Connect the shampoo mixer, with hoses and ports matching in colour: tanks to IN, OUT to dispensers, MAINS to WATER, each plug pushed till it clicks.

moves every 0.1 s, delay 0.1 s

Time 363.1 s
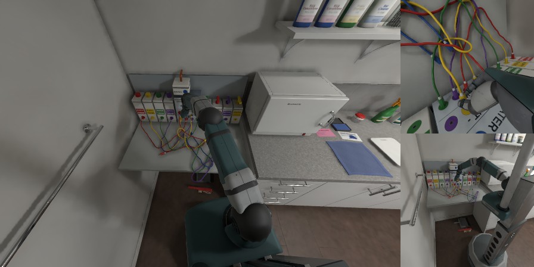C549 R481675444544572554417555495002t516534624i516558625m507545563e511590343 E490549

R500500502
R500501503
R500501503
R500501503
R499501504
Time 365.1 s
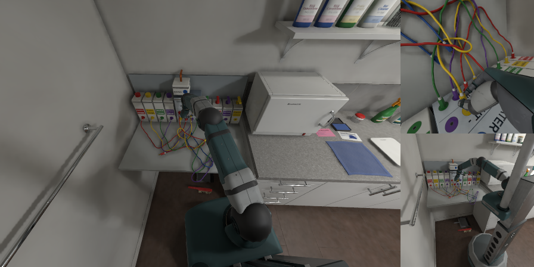C549 R481676444544572554417555495002t515534624i516559625m507545563e511590343 E490549

hold
hold
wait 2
R500500500500499500500
R500500500499499499500
R500500500499499499500
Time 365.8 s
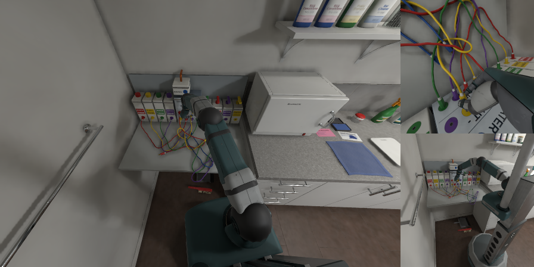C549 R481676444544572554417555494002t515535624i516559625m507545563e511590343 E490549

R501500501499499499500
R501500500499498499500
R501500500
R501500501499499499500
R501500501499499499500
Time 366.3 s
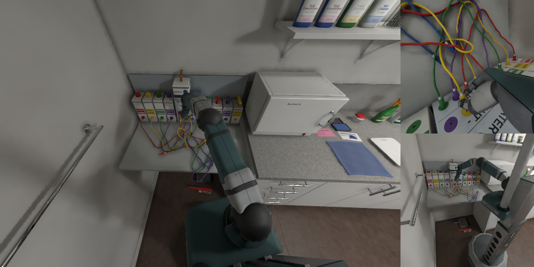C549 R481676444544572554418556492002t515535624i516559625m507545563e510591343 E490549

R501500501
R500500501500499499500
R500500501
R500501502
R500501503
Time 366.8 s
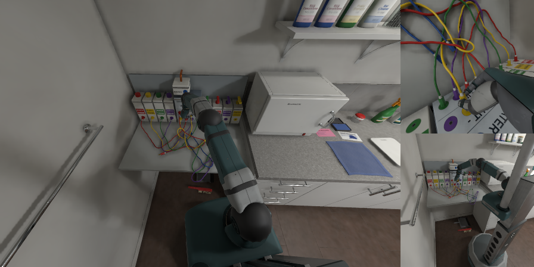C549 R481676445544572554419557490002t515535624i516559625m507545563e510593344 E490549

R500501504
R500501504
R499499504t504529487
R499497504
hold
